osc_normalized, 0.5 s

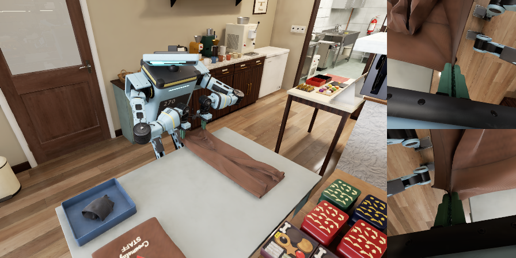R 299 -81 857, -5 0 -100, 100 3 -5, 3. L 294 114 855, -3 0 -100, -100 -2 3, 3. Base. Camera 1290 -801 1649, -66 55 -51, 63 77 0

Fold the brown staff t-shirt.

[0.008, 0.003, 0.172, 0.000, 0.130, 0.000, 0.96, 0.007, 0.001, 0.175, -0.006, 0.130, 0.001, 1.00, 0.000, 0.000, 0.000]
